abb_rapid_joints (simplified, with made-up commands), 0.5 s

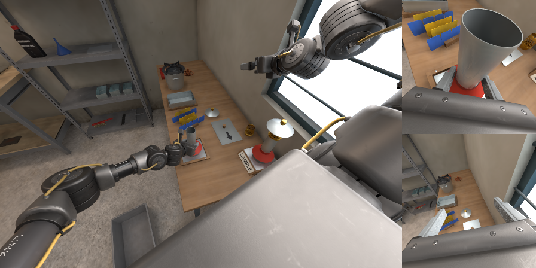R joints 3 146 -24 144 -12 -41 -27, 453 -507 476, 84 -33 -42, -34 -94 5, 110. L joints 64 -6 -104 76 -12 -34 -95, 526 -233 85, 46 -66 -59, -82 -57 0, 58. Torso joints 827. Base. Camera 116 -41 698, 55 -34 -77, -53 -85 0
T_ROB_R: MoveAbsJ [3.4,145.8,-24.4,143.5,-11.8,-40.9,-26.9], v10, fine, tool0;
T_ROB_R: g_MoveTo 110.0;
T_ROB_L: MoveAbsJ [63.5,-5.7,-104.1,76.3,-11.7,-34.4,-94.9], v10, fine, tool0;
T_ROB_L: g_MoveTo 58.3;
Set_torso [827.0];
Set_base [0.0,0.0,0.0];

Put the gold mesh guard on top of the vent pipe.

T_ROB_R: MoveAbsJ [3.4,146.0,-24.4,143.6,-11.8,-40.9,-26.8], v10, fine, tool0;
T_ROB_L: MoveAbsJ [64.0,-4.4,-103.8,79.3,-12.7,-35.9,-94.3], v30, fine, tool0;
T_ROB_L: g_MoveTo 83.3;
Set_base [-0.1,0.0,0.0];
